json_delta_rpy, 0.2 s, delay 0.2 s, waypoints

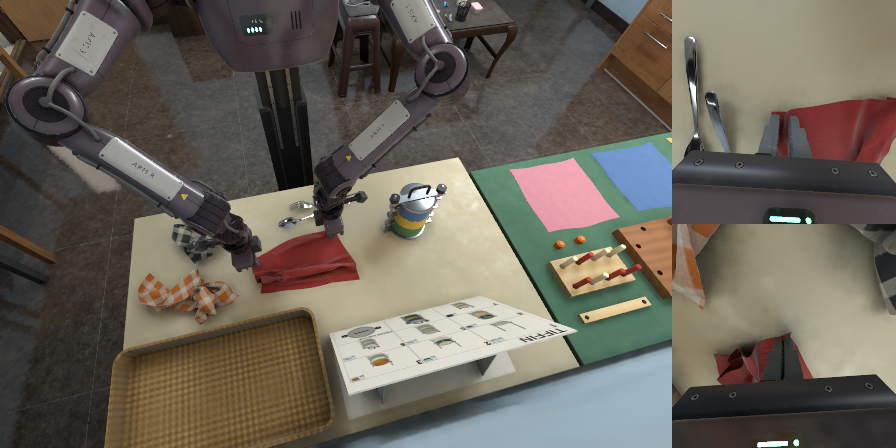R 420 -177 14, 0 11 -99, -100 0 0, 1. L 379 56 13, 0 0 -100, 100 0 0, 11. Base. Camera 827 -47 844, -49 13 -86, 24 97 1

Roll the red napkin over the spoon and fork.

{"right": {"position": {"x": 0.3, "y": 0.4, "z": -0.9}, "rotation": {"roll": 0.0, "pitch": -0.1, "yaw": 0.0}, "grip": 0.00}, "left": {"position": {"x": 0.4, "y": 0.6, "z": -1.6}, "rotation": {"roll": -0.7, "pitch": -0.1, "yaw": 0.1}, "grip": 0.01}, "base": {"forward": -0.6, "left": 0.0, "turn_left": 0.0}}
